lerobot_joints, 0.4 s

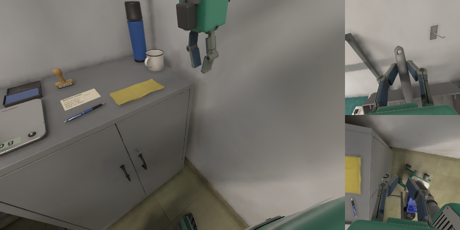R joints 167 12 32 111 -29 -69 -63, 400 -196 1084, 4 -17 -99, -97 -26 0, 22. L joints 129 21 117 66 37 98 43, 598 285 1510, 91 36 -22, 37 -93 0, 23. Torso joints 219. Base. Camera 122 -25 1226, 67 -24 -70, -33 -94 0
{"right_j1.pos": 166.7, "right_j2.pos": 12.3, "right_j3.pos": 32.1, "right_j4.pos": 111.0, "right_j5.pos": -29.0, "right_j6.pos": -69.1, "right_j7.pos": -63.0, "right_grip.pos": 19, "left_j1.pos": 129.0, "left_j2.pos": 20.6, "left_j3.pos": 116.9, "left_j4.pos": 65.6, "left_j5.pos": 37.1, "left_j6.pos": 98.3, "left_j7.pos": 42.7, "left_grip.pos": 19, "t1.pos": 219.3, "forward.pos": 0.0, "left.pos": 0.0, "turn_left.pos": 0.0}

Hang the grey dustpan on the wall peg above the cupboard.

{"right_j1.pos": 167.0, "right_j2.pos": 12.3, "right_j3.pos": 32.1, "right_j4.pos": 111.3, "right_j5.pos": -28.9, "right_j6.pos": -69.1, "right_j7.pos": -62.9, "right_grip.pos": 19, "left_j1.pos": 129.2, "left_j2.pos": 20.6, "left_j3.pos": 117.1, "left_j4.pos": 65.8, "left_j5.pos": 37.2, "left_j6.pos": 98.6, "left_j7.pos": 42.6, "left_grip.pos": 0, "t1.pos": 219.4, "forward.pos": 70.2, "left.pos": 2.7, "turn_left.pos": -2.4}
